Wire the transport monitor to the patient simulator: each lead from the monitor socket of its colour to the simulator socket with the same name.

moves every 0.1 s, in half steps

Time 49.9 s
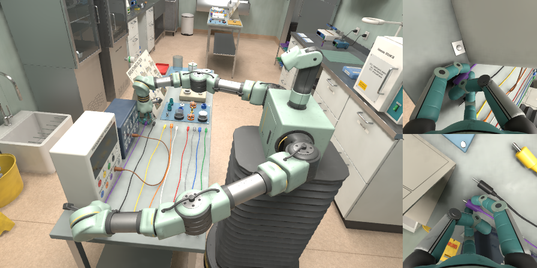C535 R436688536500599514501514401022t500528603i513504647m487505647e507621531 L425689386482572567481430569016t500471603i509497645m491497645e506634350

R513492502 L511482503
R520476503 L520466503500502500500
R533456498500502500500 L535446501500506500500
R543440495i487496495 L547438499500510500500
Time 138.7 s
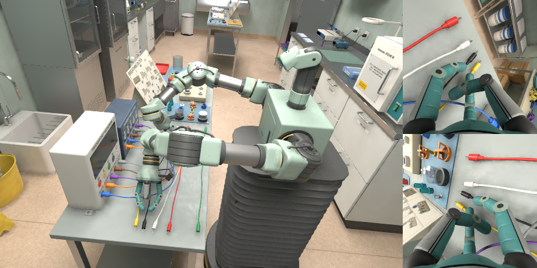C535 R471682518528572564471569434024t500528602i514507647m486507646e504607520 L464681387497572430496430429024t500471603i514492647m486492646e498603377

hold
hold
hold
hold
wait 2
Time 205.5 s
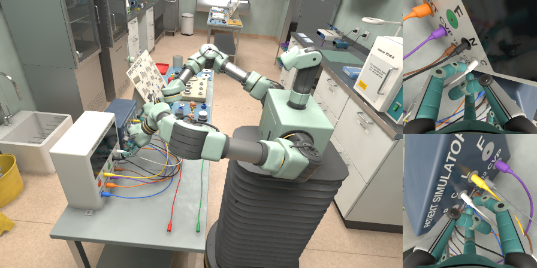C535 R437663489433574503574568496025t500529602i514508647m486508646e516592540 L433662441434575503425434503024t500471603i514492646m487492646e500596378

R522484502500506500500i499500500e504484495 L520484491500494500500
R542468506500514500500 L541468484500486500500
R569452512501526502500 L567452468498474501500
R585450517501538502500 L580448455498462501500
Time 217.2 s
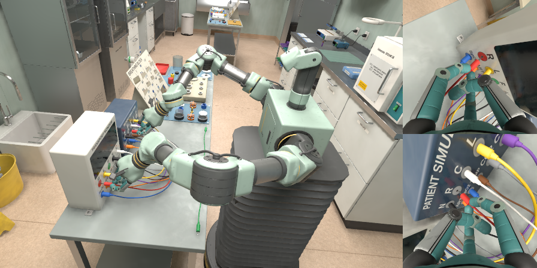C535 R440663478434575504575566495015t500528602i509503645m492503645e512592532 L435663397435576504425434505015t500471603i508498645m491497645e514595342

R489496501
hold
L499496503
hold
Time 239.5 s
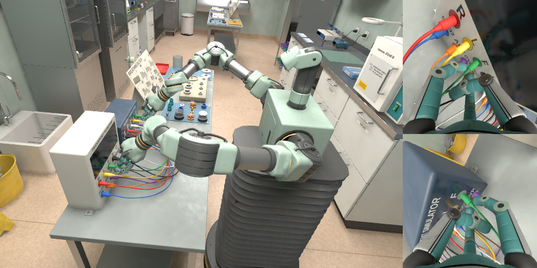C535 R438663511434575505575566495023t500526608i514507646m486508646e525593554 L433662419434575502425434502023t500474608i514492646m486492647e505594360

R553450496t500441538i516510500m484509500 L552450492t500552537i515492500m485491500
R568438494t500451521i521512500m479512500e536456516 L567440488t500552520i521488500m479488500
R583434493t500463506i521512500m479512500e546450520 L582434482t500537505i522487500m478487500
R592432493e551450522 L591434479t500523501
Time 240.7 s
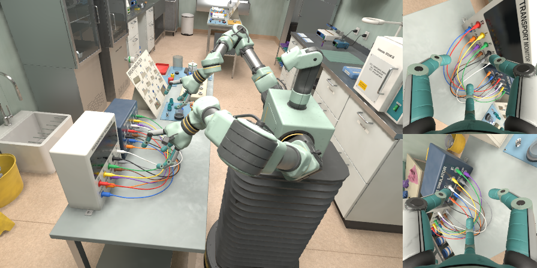C535 R479635508434575505575566494079t500452647i541524646m459524646e550573565 L473635408433575502425433501080t500548646i541476646m459476646e529571341

R539476497 L539476488
R530482497 L529482491
R520488498 L518490495
hold
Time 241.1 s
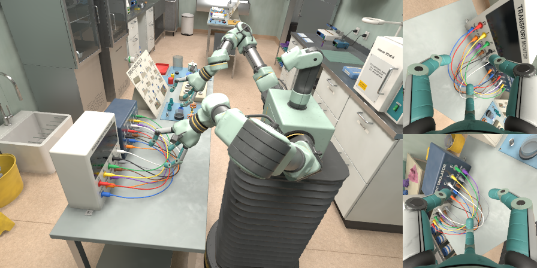C535 R484632507434575505575566495079t500452647i541524646m459524646e554571565 L478632406434575502425434501080t500548646i541476646m459476646e532570339

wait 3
R502498499
hold
R499498498
hold
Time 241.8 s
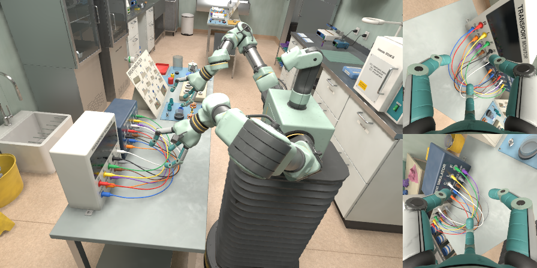C535 R485632507434575505575566495079t500452647i541524646m459524646e554571566 L478632406434575502425434502080t500548646i541476646m459476646e532570339

hold
hold
hold
hold
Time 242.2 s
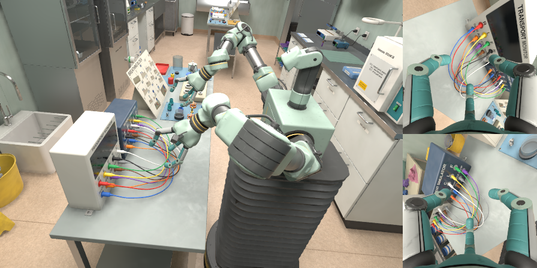C535 R484632507434575505575566495079t500452647i541524646m459524646e554571565 L478632406434575502425434502080t500548646i541476646m459476646e532570339

hold
hold
hold
hold
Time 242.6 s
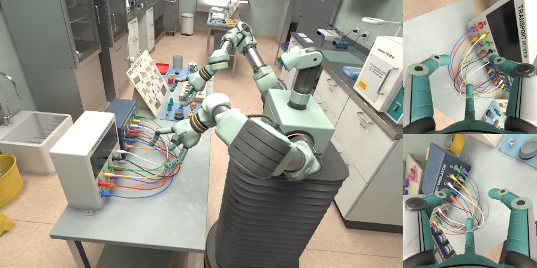C535 R484632507434575505575566495079t500452647i541524646m459524646e554571565 L478632406434575502425434502080t500548646i541476646m459476646e532570339

done
